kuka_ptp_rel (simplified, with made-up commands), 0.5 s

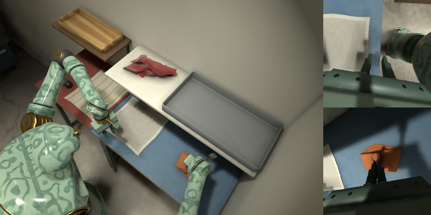R joints 115 45 -94 84 -105 82 1, 663 -220 875, 25 28 -93, 28 -94 -21, 4. L joints 139 41 -102 135 -95 84 -15, 391 109 916, 5 -16 -99, -99 -17 -2, 27. Torso joints 158. Base. Camera 294 -427 1960, 32 43 -84, 85 -52 5

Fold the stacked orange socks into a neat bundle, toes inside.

R: PTP_REL {A1 -7.51, A2 1.42, A3 3.36, A4 -12.66, A5 8.71, A6 -2.89, A7 -10.14}
R: GRIP(0.0)
L: PTP_REL {A1 0.02, A2 0.05, A3 0.01, A4 0.06, A5 0.00, A6 0.00, A7 0.02}
